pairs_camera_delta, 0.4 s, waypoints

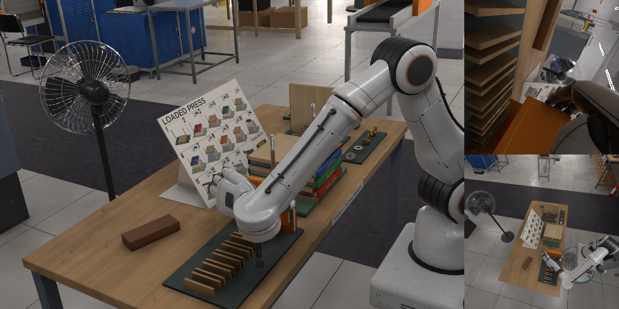R 65 108 1304, 51 -7 86, -86 -12 50, 136, tips 25 -28 168, 30 162 169, 6 162 170, -17 162 165, -40 152 143. Base. Camera 762, -8 -91 -41

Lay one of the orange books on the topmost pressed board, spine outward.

position x=-9 y=-72 z=-29 rotation rx=-13.5 ry=-3.8 rz=-5.7 thumb thumb_x=-6 thumb_y=+31 thumb_z=+7 index index_x=-1 index_y=-23 index_z=+7 middle middle_x=+0 middle_y=-13 middle_z=+3 ring ring_x=+0 ring_y=-4 ring_z=+1 little little_x=+0 little_y=+1 little_z=+0 | base forward=-1 left=+0 turn_left=+0.0
